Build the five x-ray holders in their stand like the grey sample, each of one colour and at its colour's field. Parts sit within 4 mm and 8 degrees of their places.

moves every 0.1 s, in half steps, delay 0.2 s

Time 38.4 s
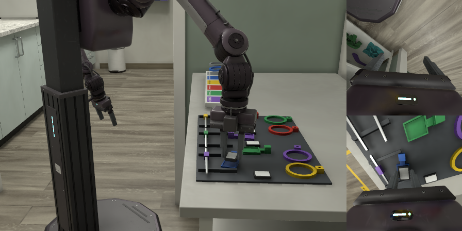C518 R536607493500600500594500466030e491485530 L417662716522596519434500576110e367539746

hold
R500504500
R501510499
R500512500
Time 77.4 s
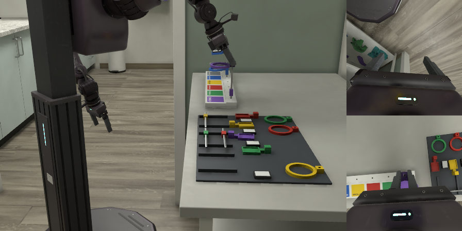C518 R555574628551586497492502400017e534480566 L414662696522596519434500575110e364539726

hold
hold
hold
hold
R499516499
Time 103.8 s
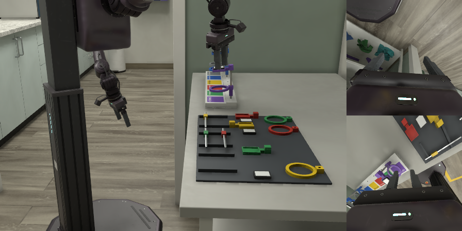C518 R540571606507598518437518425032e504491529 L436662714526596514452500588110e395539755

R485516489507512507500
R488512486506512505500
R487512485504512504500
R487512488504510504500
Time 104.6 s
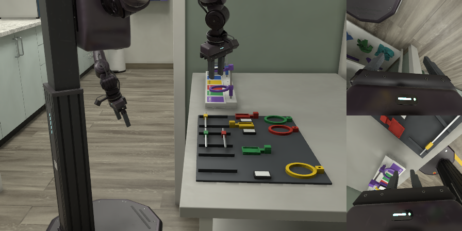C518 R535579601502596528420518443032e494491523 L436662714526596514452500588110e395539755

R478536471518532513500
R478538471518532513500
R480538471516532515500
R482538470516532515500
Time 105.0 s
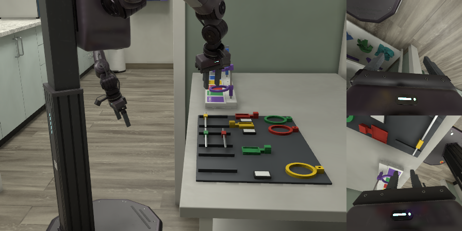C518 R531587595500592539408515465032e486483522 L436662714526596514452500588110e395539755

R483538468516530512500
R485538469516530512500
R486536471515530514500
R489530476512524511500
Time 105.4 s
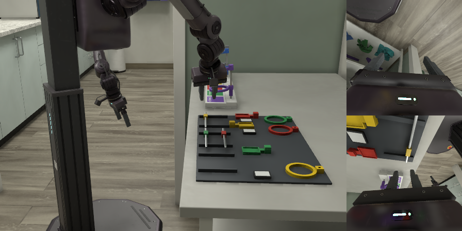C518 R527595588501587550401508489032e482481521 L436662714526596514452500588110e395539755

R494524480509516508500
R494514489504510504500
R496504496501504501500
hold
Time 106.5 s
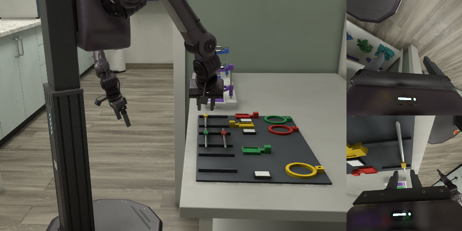C518 R525602583504582557400500507032e482483520 L436662714526596514452500588110e395539755

R500518500
R501538501
R500540500
R500532500
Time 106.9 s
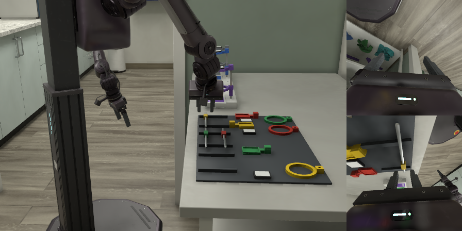C518 R525605583504582557400500506032e483484520 L436662714526596514452500588110e395539755

R497518500
hold
hold
R497498500500500500468
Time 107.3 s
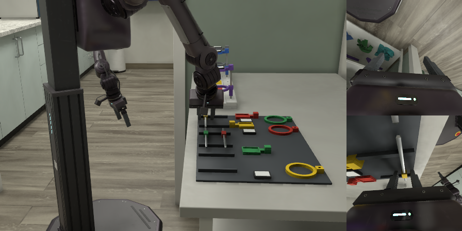C518 R526611583504582557400500506032e487490520 L436662714526596514452500588110e395539755

hold
R500500500
hold
hold
hold
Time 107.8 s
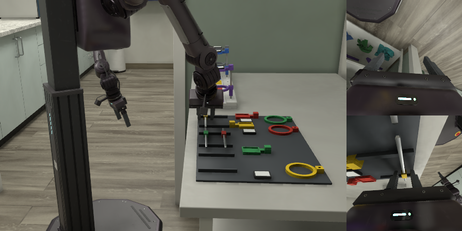C518 R526611583504582557400500507032e487490520 L436662714526596514452500588110e395539755

hold
hold
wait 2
R499478501
R497458506499498499500
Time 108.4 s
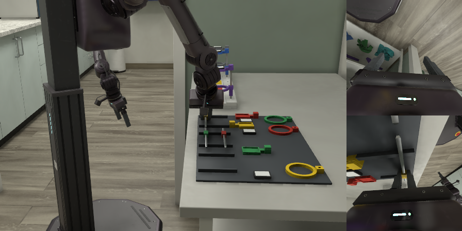C518 R526611583504582557400500507013e487490520 L436662714526596514452500588110e395539755

R497458521493494493500
R499468540488488489500
R499478557484484485500
R500482568481482482500
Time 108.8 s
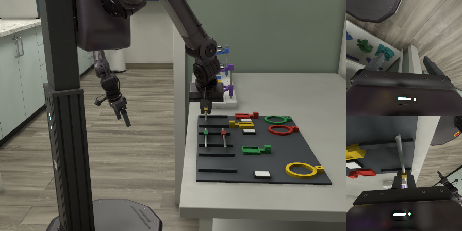C518 R525604585504583555400502504013e484485520 L436662714526596514452500588110e395539755

R500482574478480480500
R499482575477478481500
R497482574477478481500
R497482577478480480500
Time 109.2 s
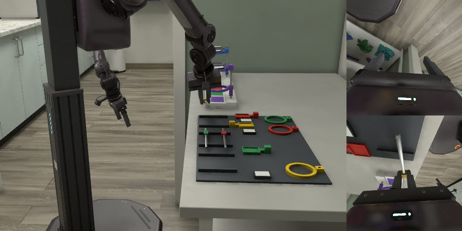C518 R526600600509590544402515490013e488490520 L436662714526596514452500588110e395539755

R496480578478480480500
R496480575478480482500e591644573
R497484560482486487500e580604579
R496488543488490489500e559556568
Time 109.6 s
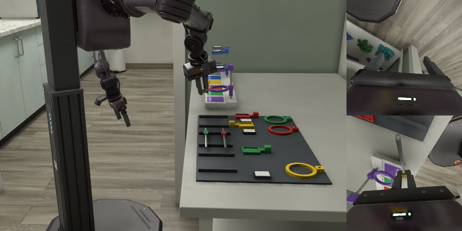C518 R526596617516594530408525471013e502514525 L436662714526596514452500588110e395539755

R491492530491492492500e545528558
R491492530493492493500e548500558
R493492531493492493500e553470560
R496492531491494495500e555456564
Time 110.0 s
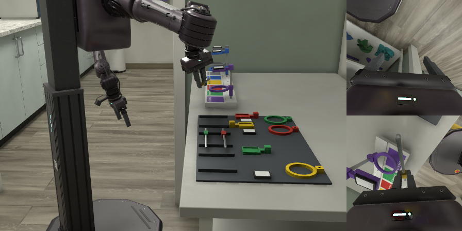C518 R525593628522595522413530460013e516529540 L436662714526596514452500588110e395539755

R493490540490492493500e559442584
R489488550490490491500e557430607
R491484554488488489500e549426616
R490482564484486488500e535422642
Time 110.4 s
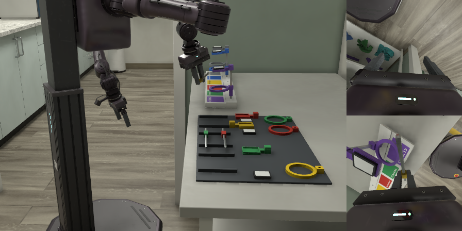C518 R524592636526595518418531453013e528520555 L436662714526596514452500588110e395539755

R489480580481484485500e517418671
R494484587479482481500e494420671
R505490580478478480500e472432651
R516492572478478480500e460440626
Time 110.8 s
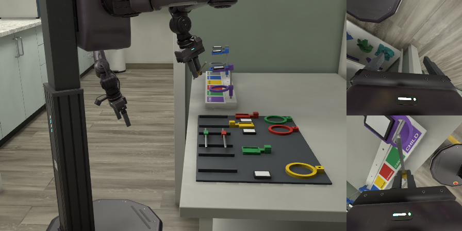C518 R522588650534594510426533441013e536503586 L436662714526596514452500588110e395539755

R527496563479478481500e451450610
R536500555479478481500e446456594
R540504551479478481500e441464587
R544504546478478480500e444482579
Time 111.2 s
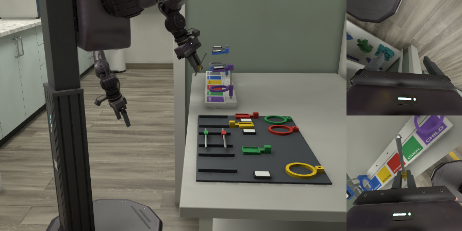C518 R526587667547588500442531425013e528489615 L436662715526596514452500588110e395539755

R549504545478478480500e453502566
R551506542479478481500
R553508540479478481500e474534546
R552510538478480480500e475542545
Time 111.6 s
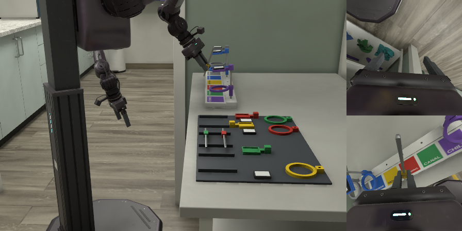C518 R536588678560580494460524412013e516484632 L436662715526596514452500588110e395539755

R554512536478480480500e475546542
R555510535479478481500e484552532
R555510532479478481500e495560520
R548508525482482484500e502556510
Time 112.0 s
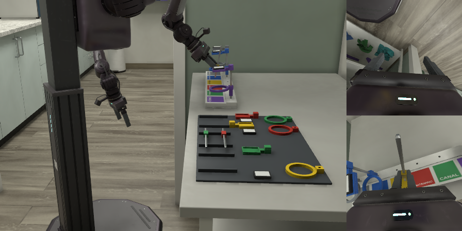C518 R548591688572569492477512403013e510492642 L436662715526596514452500588110e395539755

R535506518487488488500e500546506
R522504509494492492500e502532504
R507502501498496496500
hold
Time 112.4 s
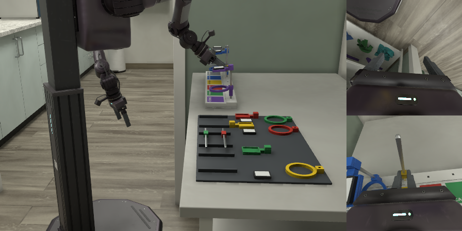C518 R559593694581559493491501400013e510503645 L436662715526596514452500588110e395539755

hold
hold
hold
R500500494
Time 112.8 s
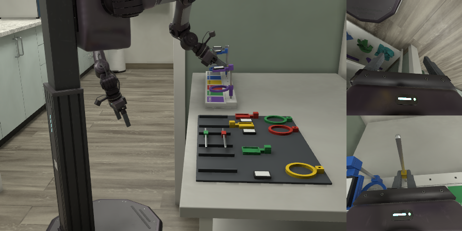C518 R560593695582557494492500400013e510505645 L436662715526596514452500588110e395539755

hold
R500498494
hold
hold
R499504499
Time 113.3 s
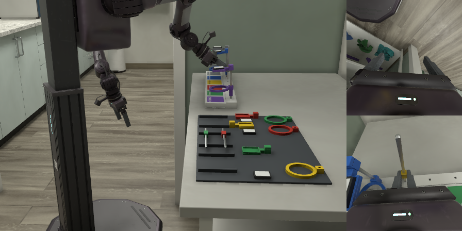C518 R560593694582557494492500400013e510505644 L436662715526596514452500588110e395539755

R499512499e503524503
R499514499e506526497
R501512496e506522500
R501516496e501522499
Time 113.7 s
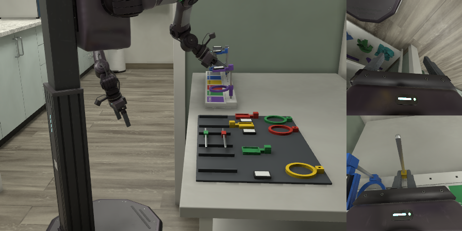C518 R560595695582557494492500400013e510506644 L436662715526596514452500588110e395539755

R500520497e500528500 Le500502500
R499522499e500528500
R498520496e497526500
R498512496e499522499
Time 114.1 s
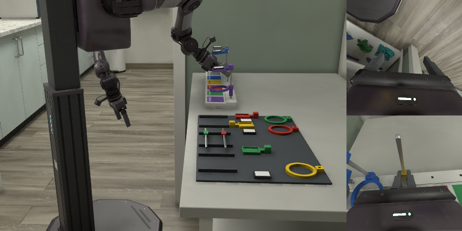C518 R560599694582557494492500400013e511511644 L436662715526596514452500588110e395539755

Re500508500
hold
hold
R499500499500500500523
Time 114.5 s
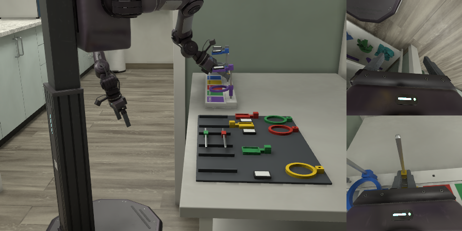C518 R560602694582557494492500400013e512514643 L436663715526596514452500588110e395539755

hold
hold
hold
hold
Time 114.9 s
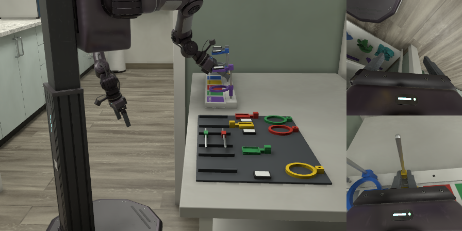C518 R560602695582557494492500400022e511515643 L436662715526596514452500588110e394539755

hold
R496496496
R481484497
R465470497
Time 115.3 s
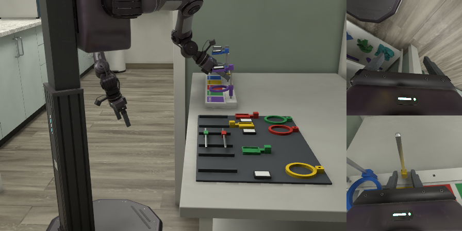C518 R560602695582557494492500400036e511515643 L436662715526596514452500588110e394539755

R456452492501500501500e493458507
R458436478500500503500e492428503
R474424457500500506500e503404481
R490418440500500508500e517398458
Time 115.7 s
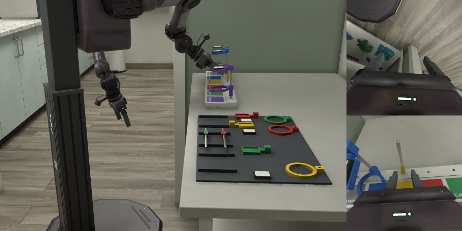C518 R552594694581558494493500400036e511509644 L436662715526596514452500588110e394539755

R507424425500500511500e516394444
R518438413500502511500e505392439
R523452404500502508500e504408430
R527460400500500508500e518434416
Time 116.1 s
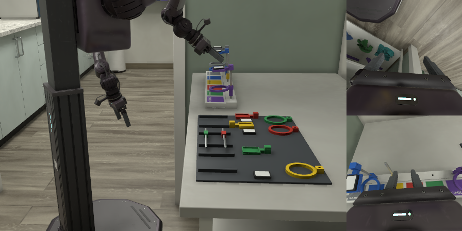C518 R551578680578563495493500400036e513487636 L436662714526596514452500588110e394539755

R531470398500500508500e527452403
R536474399500500508500
R537478398499500507500
R536480399499500507500e523488380
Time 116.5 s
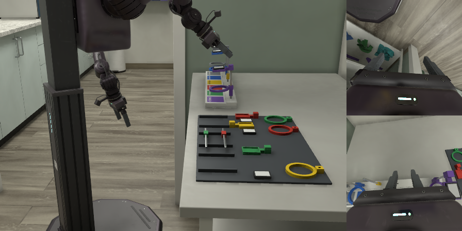C518 R558570659573568495493500400036e517470617 L436662715526596514452500588110e394539755

R536482399500500508500e524508362
R537484398502500507500e522532346
R538488397500500506500e511548347
R540490398500502506500e498562349
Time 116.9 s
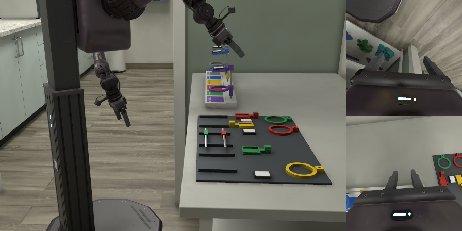C518 R566566637569572495494500400036e522467589 L436662715526596514452500588110e394539755

R538490399500502506500e485584348
R535492397500500506500e469596357
R533498394500500506500e452598375
R531502395500500506500e445600397
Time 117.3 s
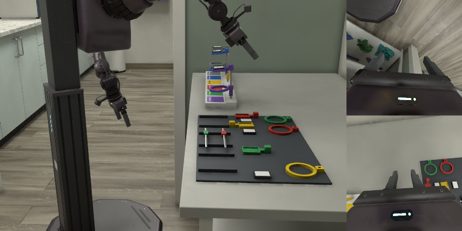C518 R574564615566575496493500400036e521481554 L436662714526596514452500588110e394539755

R528504396500500506500e440594417
R527508394500500506500e435582432
R524512394500500506500
R521514394499500504500
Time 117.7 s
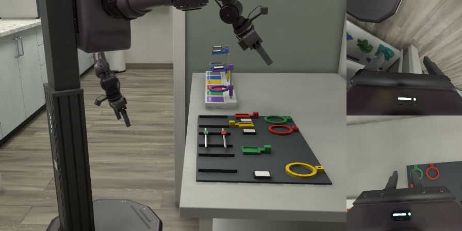C518 R582565592562578496494500400036e509503530 L436662714526596514452500588110e394539755

R519516397499500504500
R517520399499500504500e448534474
R517522396499500504500
R514524396500500503500
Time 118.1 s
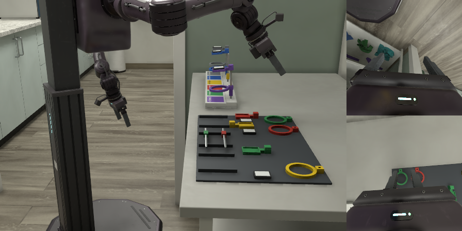C518 R587569569559581496494500400036e495517521 L436662714526596514452500588110e394539755

R511526399500500503500
R507530398500500503500e469520493
R507530401500500503500e477516495
R506534399500500503500e486510498
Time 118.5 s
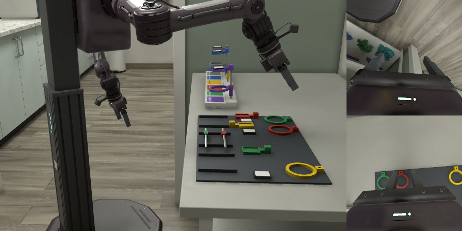C518 R590575546556583497494500400036e485522517 L436662714526596514452500588110e394539755

R504536401499500504500e489506498
R502538401e496500499
R503538402500500503500e503494500
R500540402500500503500e511494502
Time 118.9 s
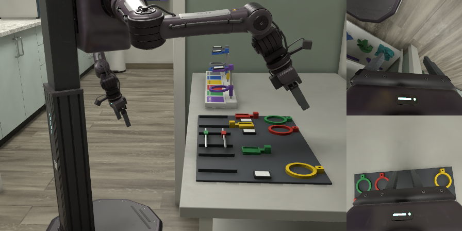C518 R592583524553585497494500400036e481525516 L436662714526596514452500588110e394539755

R499540404500500503500e520494505
R499542407
R499542409499500501500
R495540414
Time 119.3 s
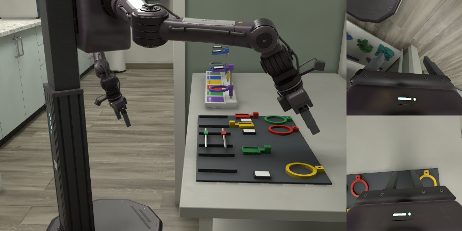C518 R592593502551586498494501400036e483524517 L436662714526596514452500588110e394539755

R496530431499502501500e543468515
R495520452e540472513
R496508478500500500500e523486508
hold
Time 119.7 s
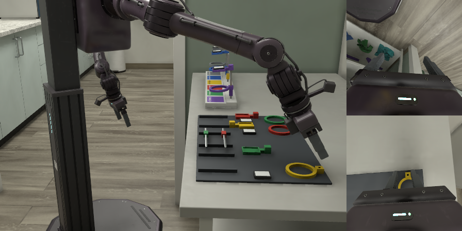C518 R592601485550587497494500400036e492518519 L436662714526596514452500588110e394539755

hold
hold
R497498500
hold
